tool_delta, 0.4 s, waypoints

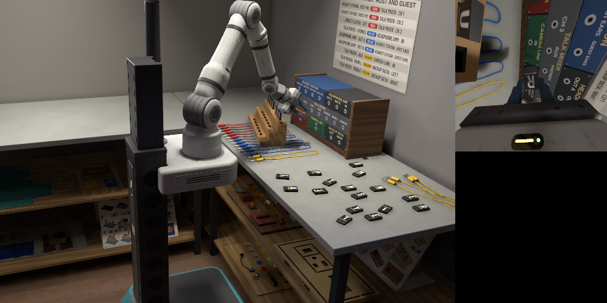R 365 635 2055, 75 63 22, 51 -75 41, 31. Base. Camera 796, 1 38 93, 100 -3 0

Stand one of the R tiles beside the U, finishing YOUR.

R517488467502493452491
